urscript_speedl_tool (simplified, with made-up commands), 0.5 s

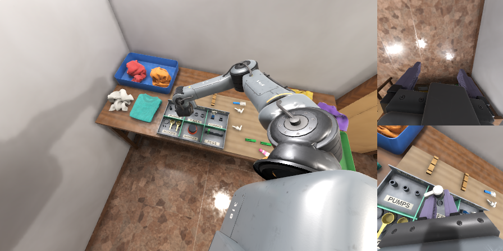R 13 776 521, 17 73 66, 88 -41 23, 22. L -316 752 -343, -1 100 0, -87 0 49, 94. Base. Camera 931, 0 90 43, 100 0 0

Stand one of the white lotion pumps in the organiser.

right: speedl(in_tool([0.119, -0.230, 0.047, 0.24, 0.34, 0.82]), a=5)
right: rq_move(217)
left: speedl(in_tool([0.000, 0.000, 0.000, 0.00, 0.00, 0.00]), a=5)
left: rq_move(0)
set_base([0.000, 0.000, 0.000])
